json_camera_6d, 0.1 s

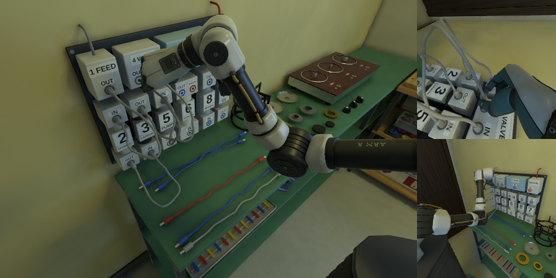R -147 -133 592, -49 10 86, -76 43 -48, 3, tips 15 34 124, 16 59 125, 7 45 63, -10 43 56, -22 41 51. Base. Camera 1481, 1 -74 -67
{"arm": {"position": [-0.147, -0.133, 0.592], "rotation": [0.418, 0.898, 0.139, -0.763, 0.430, -0.482], "gripper": 0.003, "thumb": [0.015, 0.034, 0.124], "index": [0.016, 0.059, 0.125], "middle": [0.007, 0.045, 0.063], "ring": [-0.010, 0.043, 0.056], "little": [-0.022, 0.041, 0.051]}, "base": [0.000, 0.000, 0.000]}

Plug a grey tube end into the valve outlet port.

{"arm": {"position": [-0.161, -0.141, 0.606], "rotation": [0.423, 0.895, 0.140, -0.758, 0.434, -0.488], "gripper": 0.000, "thumb": [0.017, 0.049, 0.120], "index": [0.018, 0.045, 0.120], "middle": [0.007, 0.045, 0.062], "ring": [-0.011, 0.042, 0.056], "little": [-0.021, 0.041, 0.051]}, "base": [0.000, 0.000, 0.000]}
